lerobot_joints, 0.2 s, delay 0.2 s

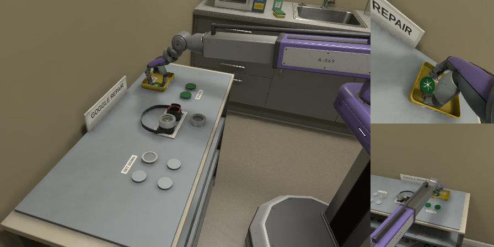R joints 25 83 237 1 -46 -1, 805 -329 875, 0 0 -100, 91 -40 0, 48, tips 15 15 122, 23 78 123, 6 78 123, -8 29 69, -17 30 61. Torso joints 663. Base. Camera 686 752 1467, -2 -80 -60, -100 -2 5
{"j1.pos": 24.8, "j2.pos": 83.0, "j3.pos": 236.9, "j4.pos": 1.0, "j5.pos": -46.1, "j6.pos": -1.3, "grip.pos": 51, "thumb_x.pos": 15.0, "thumb_y.pos": 15.1, "thumb_z.pos": 121.9, "index_x.pos": 23.0, "index_y.pos": 77.6, "index_z.pos": 123.4, "middle_x.pos": 6.1, "middle_y.pos": 78.3, "middle_z.pos": 123.1, "ring_x.pos": -8.0, "ring_y.pos": 28.9, "ring_z.pos": 69.4, "little_x.pos": -17.0, "little_y.pos": 30.5, "little_z.pos": 60.7, "t1.pos": 663.0, "forward.pos": 0.0, "left.pos": 0.0, "turn_left.pos": 0.0}

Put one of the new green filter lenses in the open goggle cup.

{"j1.pos": 24.8, "j2.pos": 85.2, "j3.pos": 214.9, "j4.pos": 2.0, "j5.pos": -48.4, "j6.pos": -3.1, "grip.pos": 59, "thumb_x.pos": 14.9, "thumb_y.pos": 11.9, "thumb_z.pos": 121.9, "index_x.pos": 23.4, "index_y.pos": 82.3, "index_z.pos": 123.4, "middle_x.pos": 6.1, "middle_y.pos": 83.6, "middle_z.pos": 123.1, "ring_x.pos": -8.5, "ring_y.pos": 29.3, "ring_z.pos": 74.7, "little_x.pos": -17.0, "little_y.pos": 31.5, "little_z.pos": 66.3, "t1.pos": 663.0, "forward.pos": -0.1, "left.pos": 0.0, "turn_left.pos": 0.0}
